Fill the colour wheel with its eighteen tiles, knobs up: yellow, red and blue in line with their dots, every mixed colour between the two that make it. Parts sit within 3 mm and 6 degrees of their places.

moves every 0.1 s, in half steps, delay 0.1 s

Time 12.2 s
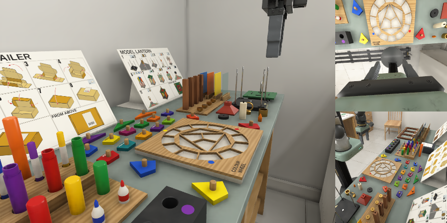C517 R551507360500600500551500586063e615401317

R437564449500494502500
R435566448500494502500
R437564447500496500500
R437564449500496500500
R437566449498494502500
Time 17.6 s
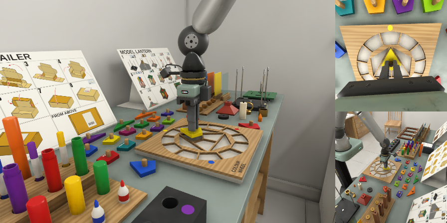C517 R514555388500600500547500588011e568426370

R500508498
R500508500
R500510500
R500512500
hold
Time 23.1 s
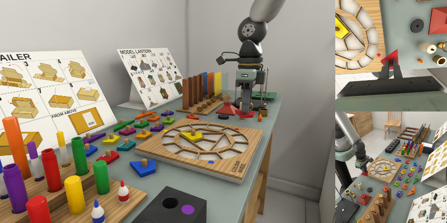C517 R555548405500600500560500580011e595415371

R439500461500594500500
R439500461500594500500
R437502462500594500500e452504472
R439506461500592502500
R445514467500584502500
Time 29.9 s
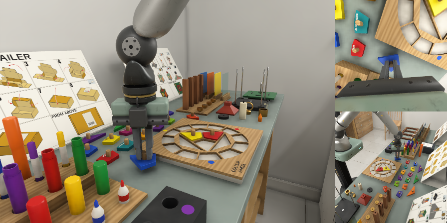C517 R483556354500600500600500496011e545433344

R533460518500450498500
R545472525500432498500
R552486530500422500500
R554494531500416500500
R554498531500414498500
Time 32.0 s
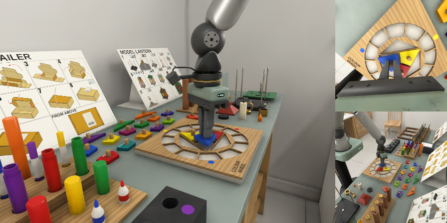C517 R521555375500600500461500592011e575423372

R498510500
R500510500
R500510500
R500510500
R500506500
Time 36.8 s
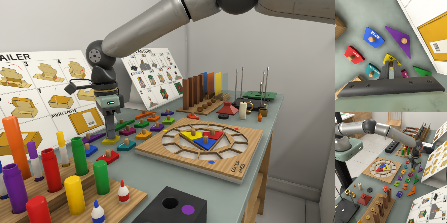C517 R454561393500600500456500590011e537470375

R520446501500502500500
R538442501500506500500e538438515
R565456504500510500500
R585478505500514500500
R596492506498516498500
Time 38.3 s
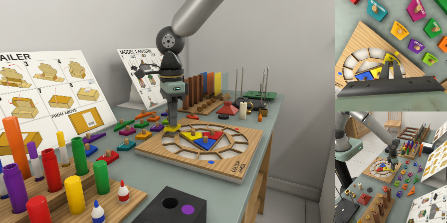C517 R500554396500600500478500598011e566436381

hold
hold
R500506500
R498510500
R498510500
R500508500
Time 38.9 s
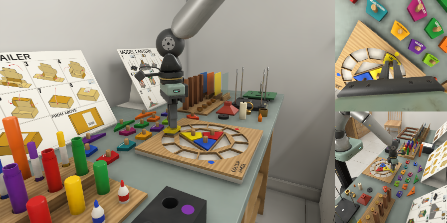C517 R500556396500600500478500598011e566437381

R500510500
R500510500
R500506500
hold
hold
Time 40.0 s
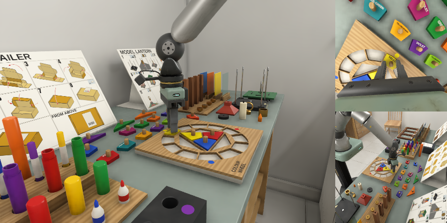C517 R500558397500600500479500598028e565438382

R493482495500498500500
R482466486500492500500e505490495
R458470469500482500500
R434482454500474500500
R418494440500468500500
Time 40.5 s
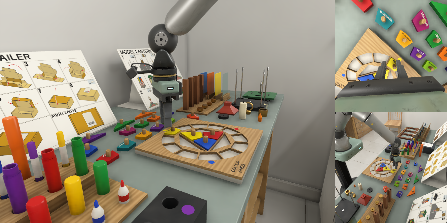C517 R493553392500600500469500595028e564437381

R413498436500466500500
R414500438500466500500
R416502438500466500500
R420504440500468500500
R427508447500472500500
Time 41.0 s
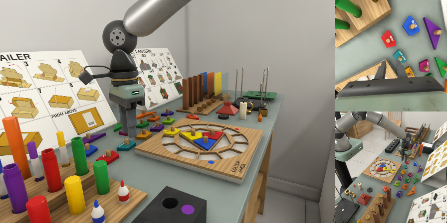C517 R469552374500600500441500580028e549447374

R449512464500480502500
R471516479500488502500
R487512492
R496508497
hold
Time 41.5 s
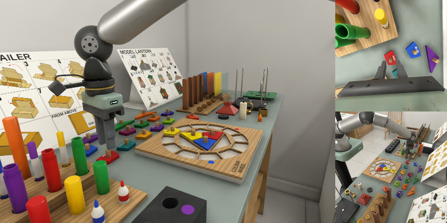C517 R459555367500600500430500572028e540456369

hold
hold
R500510500
R500520500e497516508
R500524500
R500522502
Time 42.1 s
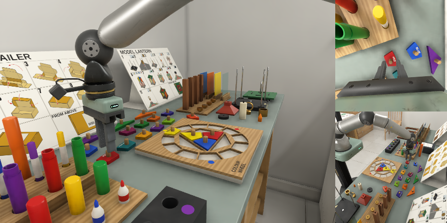C517 R459559367500600500430500572028e539458371

R500516500
hold
hold
R500500500500500500472
hold
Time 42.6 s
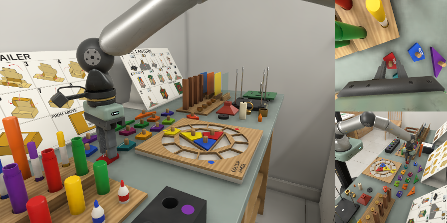C517 R459561367500600500430500572028e539459371

hold
hold
hold
hold
R500480500
R504458501500502500500
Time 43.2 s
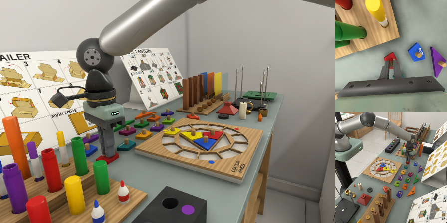C517 R459561367500600500430500572011e539459371

R521444505500514500500
R542444515500530500500
R569460523500550498500
R591480531500566498500
R599492532498572500500
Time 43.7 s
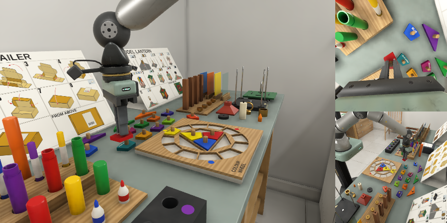C517 R471548371500600500455500589011e547445371

R601498534498574500500
R601500534500574498500
R601500534500572498500
R601500534500572498500
R601500534500574498500
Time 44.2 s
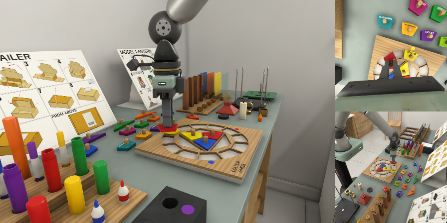C517 R500548380500600500525500597011e563428369

R601500534500574500500e549464490
R601500534500572500500
R601500534500572500500
R599500532500572498500
R591510531500566498500
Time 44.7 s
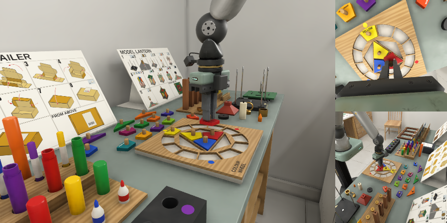C517 R528548390500600500583500556011e577418365

R578522526500556500500
R548528516500534500500
R523528507500516500500
R506522503
hold
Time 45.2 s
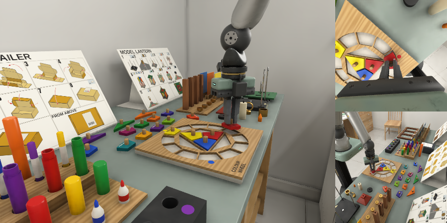C517 R543554395500600500597500523011e580418366

R500502500
hold
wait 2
R500504498
R500508498
R500510500
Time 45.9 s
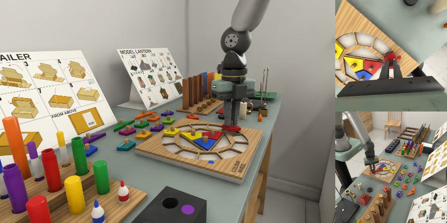C517 R543555395500600500597500523011e579418367

R500510500
R500510500
R500510500
R500506500
R500502500
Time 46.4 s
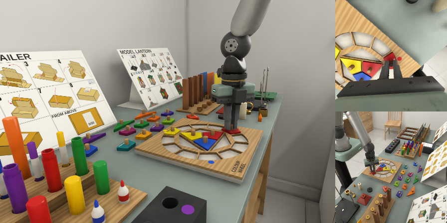C517 R543558395500600500597500523011e578420369

hold
hold
R500500500500500500517
hold
hold
hold
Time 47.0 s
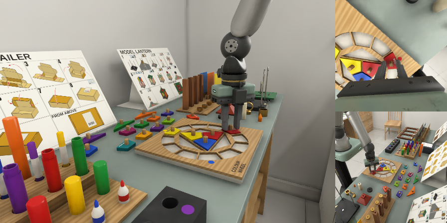C517 R543558395500600500597500523028e577420369

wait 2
R494484499
R483468496
R457470491
R426480487
R409492485
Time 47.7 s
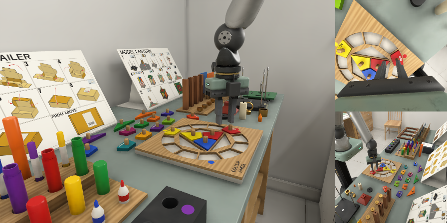C517 R535553393500600500597500523028e577418366

R403498484
R401500482e452528500
R401500482
R401500484
R401500482
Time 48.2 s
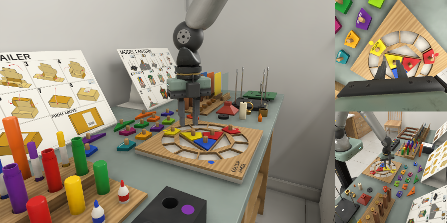C517 R508552389500600500597500523028e564425364

R403500482500502500500
R401500482
R401502482
R401502484
R403500484
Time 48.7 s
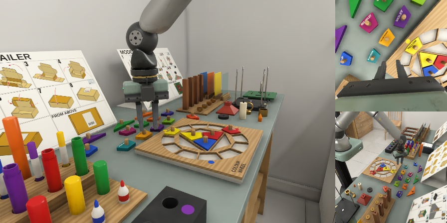C517 R480552383501600500598499522028e549436361

R401500482
R401500482
R403502482
R411504485
R422508488
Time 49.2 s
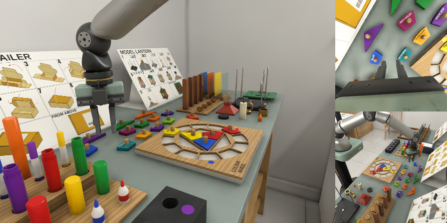C517 R453552378501600500598499522028e534455357

R444514491
R469518494
R486512500
hold
hold
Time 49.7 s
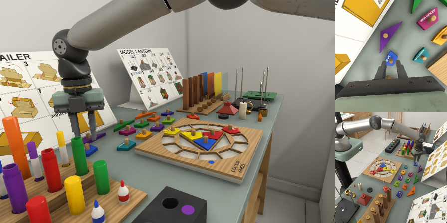C517 R443556377500600500598500522028e526471355

hold
R500502500
hold
R500502500
R500510498
R500520498
R500524498
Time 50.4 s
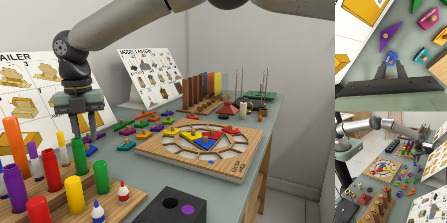C517 R443557376500600500598500522028e526471355

R500522500
R500514500
R500506500
hold
R500500500500500500472
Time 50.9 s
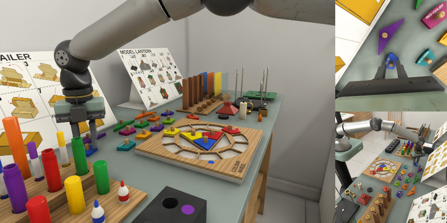C517 R443561376500600500598500522028e526474355

hold
hold
hold
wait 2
R500482500
R504462499
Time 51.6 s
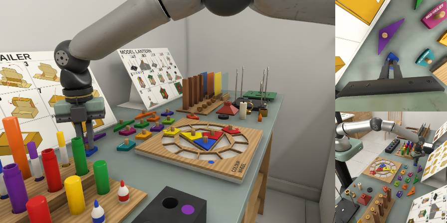C517 R443561376500600500598500522011e526474355

R518446498500490500500
R533444494500476500500
R559458487500458500500e546406514
R582476480500444498500e559402519
R596488478500436498500
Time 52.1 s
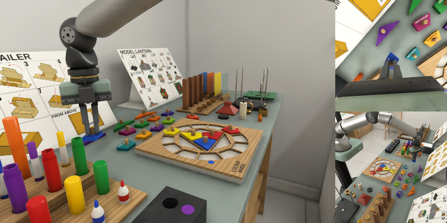C517 R450549375500600500592500540011e532457356

R598496476500434498500
R596500476500434498500
R596500478498434498500
R596500478498432500500
R596500478500434500500
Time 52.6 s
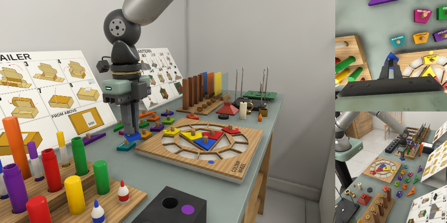C517 R477548368500600500550500587011e549435360

R596500478500434498500
R596500478500434498500
R596500478500434498500
R594504478500436498500e556470511
R584514481500442498500
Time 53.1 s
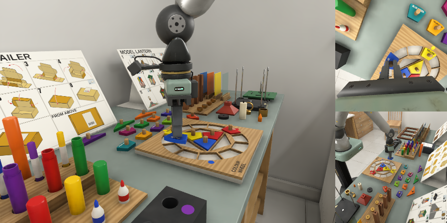C517 R504548362500600500487500599011e566422361

R569522485500452500500
R541526489500470500500
R520528496500488498500
R506520499
R500508500
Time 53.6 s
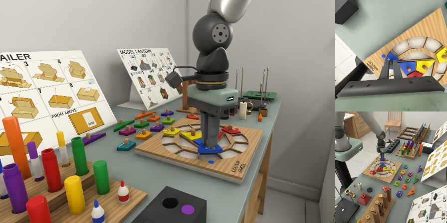C517 R520554359500600500451500587011e571421364

hold
hold
hold
R500504500
R498508500
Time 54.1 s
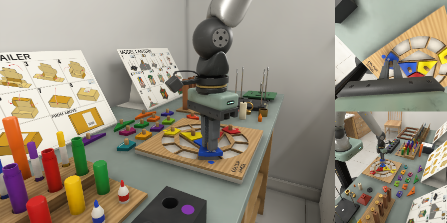C517 R520555359500600500451500587011e570421364

R498510500
R500510500
R500510500
R500510500
hold
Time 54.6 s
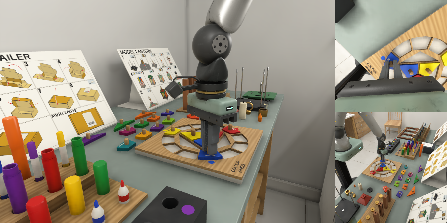C517 R520558359500600500451500587011e568423364

R500502500
hold
hold
R500500500500500500517
hold
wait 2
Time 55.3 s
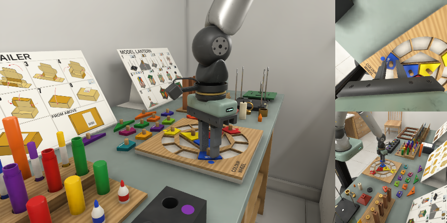C517 R520558359500600500451500587028e567423364

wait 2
R499482506500502500500
R492466517500504500500
R479468543498512502500
R464480567497518504500
R456492584497522506500
